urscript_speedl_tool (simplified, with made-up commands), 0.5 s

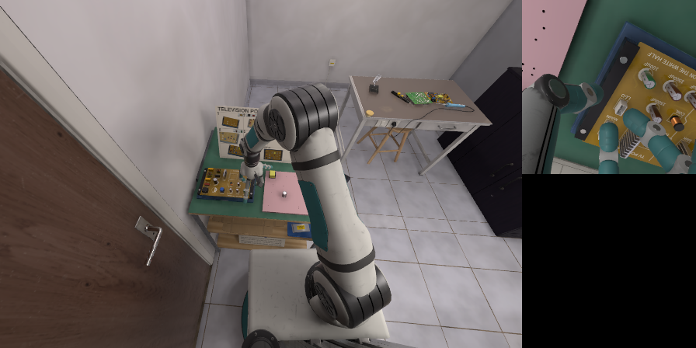R -41 795 520, -1 100 1, -85 -2 53, 27, tips 0 -22 147, 113 -37 129, 12 17 147, -13 17 147, -113 -36 129. Base. Camera 896, 0 82 58, 100 0 0

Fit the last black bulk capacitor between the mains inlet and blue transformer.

speedl(in_tool([-0.081, -0.199, 0.000, 0.01, 0.00, 0.60]), a=5)
rq_move(213)
set_thumb([0.000, 0.000, 0.000])
set_index([0.000, 0.000, 0.000])
set_middle([0.000, 0.000, 0.000])
set_ring([0.000, 0.000, 0.000])
set_little([0.000, 0.000, 0.000])
set_base([0.000, 0.000, 0.000])
